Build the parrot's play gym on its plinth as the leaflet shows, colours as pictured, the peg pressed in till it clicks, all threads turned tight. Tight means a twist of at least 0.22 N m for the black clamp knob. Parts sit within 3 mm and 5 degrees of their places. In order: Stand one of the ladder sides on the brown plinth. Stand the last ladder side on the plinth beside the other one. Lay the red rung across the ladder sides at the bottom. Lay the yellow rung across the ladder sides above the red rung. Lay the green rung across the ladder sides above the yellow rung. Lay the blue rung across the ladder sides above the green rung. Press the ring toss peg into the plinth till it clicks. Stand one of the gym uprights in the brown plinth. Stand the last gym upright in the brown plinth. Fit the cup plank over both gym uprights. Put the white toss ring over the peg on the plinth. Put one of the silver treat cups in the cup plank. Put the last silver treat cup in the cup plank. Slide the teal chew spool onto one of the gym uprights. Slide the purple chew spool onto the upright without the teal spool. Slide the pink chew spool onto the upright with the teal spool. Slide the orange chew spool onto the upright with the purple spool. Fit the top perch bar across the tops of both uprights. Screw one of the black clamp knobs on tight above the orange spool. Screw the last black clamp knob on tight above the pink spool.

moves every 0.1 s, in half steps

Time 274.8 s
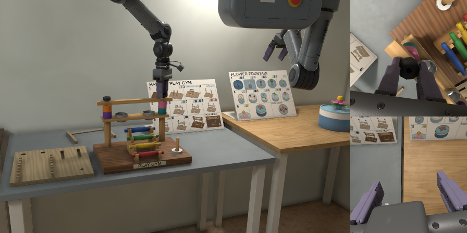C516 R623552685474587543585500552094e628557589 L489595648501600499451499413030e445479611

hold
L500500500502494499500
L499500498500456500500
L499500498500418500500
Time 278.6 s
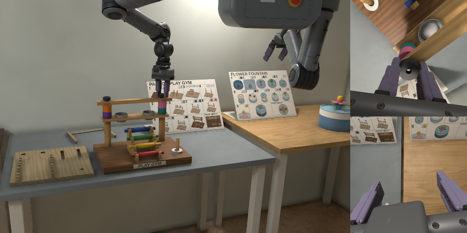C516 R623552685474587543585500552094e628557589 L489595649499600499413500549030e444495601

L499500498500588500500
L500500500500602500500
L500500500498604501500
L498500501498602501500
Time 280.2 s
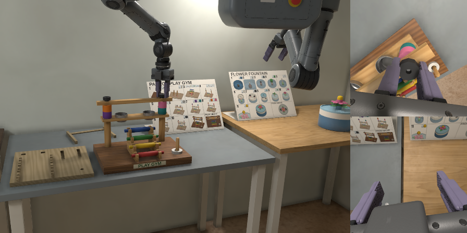C516 R623552685474587543585500552094e628557589 L490596648502600500586499448030e443486606

L498500501501598502500
L498500501501562502500
hold
hold
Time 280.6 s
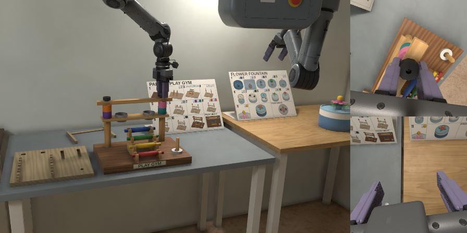C516 R623552685474587543585500552094e628557589 L490596648502600500562499422030e444485607

L498500501503504501500
hold
hold
L498500501501504502514
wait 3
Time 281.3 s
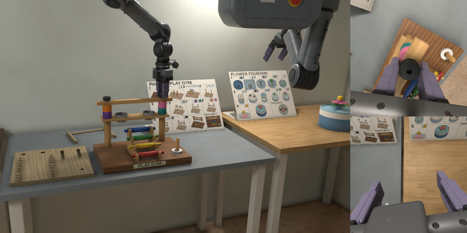C516 R623552685474587543585500552094e628557589 L489596648501600500562499421042e444485607

hold
hold
L500498500
L500482500
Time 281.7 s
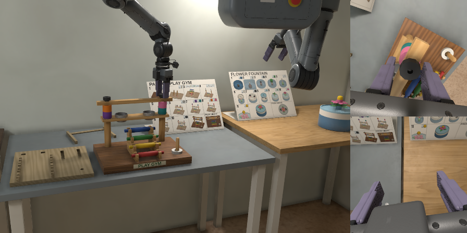C516 R623552685474587543585500552094e628557589 L489595648501600500561500421044e444484607

L505464497500500500540
L526456481500500500540e496478498
L550456463500500500540e501482504
L568470446500500500540e505494511
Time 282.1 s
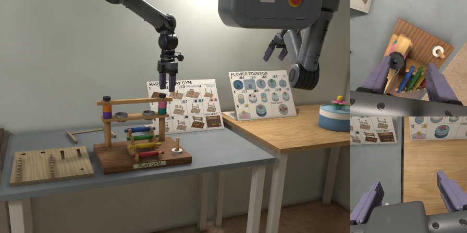C516 R623552685474587543585500552094e628557589 L495586644501600501561500421060e443481606

L577488438500500500534
L579504439
L576514441
L559516455
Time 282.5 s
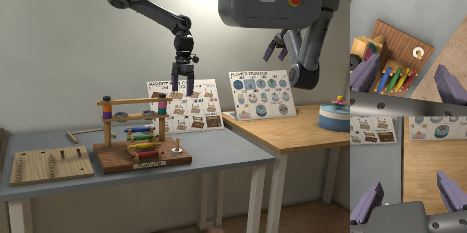C516 R623552685474587543585500552094e628557589 L513587630501600501561500421094e447485613

L538512470
L519506485
hold
hold
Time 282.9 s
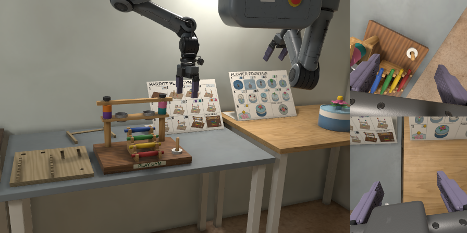C516 R623552685474587543585500552094e628557589 L517588627501600501561500421094e450487616

hold
hold
hold
hold
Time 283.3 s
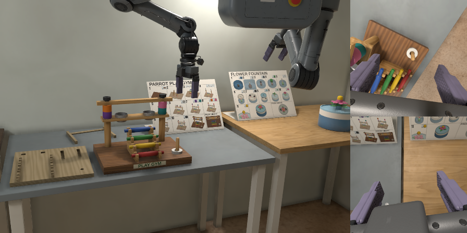C516 R623552685474587543585500552094e628557589 L517588627501600501561500421094e450487616

hold
hold
hold
hold
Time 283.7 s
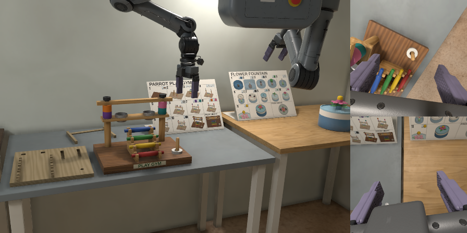C516 R623552685474587543585500552094e628557589 L517588627501600501561500421094e450487616

done
